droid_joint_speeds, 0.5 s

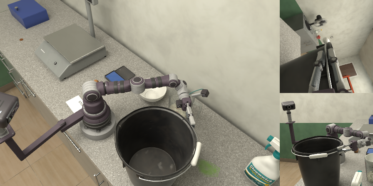R joints -61 87 -98 15 -42 81 40, 375 184 1162, 80 -60 2, -5 -3 100, 8. Camera 606 -292 1891, -48 45 -75, 67 74 1

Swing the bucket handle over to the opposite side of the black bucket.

[-0.05, 0.03, -0.25, 0.08, -0.03, 0.03, 0.49, 0.88]
